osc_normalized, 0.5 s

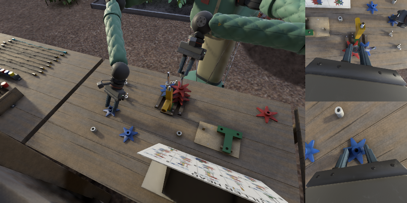R 1016 8 24, 56 3 -83, 5 -100 0, 47. L 709 229 202, 55 6 -83, 11 -99 0, 23. Camera 1178 544 698, -40 -47 -79, -71 70 -6

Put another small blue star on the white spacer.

[0.004, 0.001, 0.013, -0.003, 0.002, 0.001, 0.98, -0.001, -0.002, -0.309, 0.000, 0.000, 0.000, 1.00]
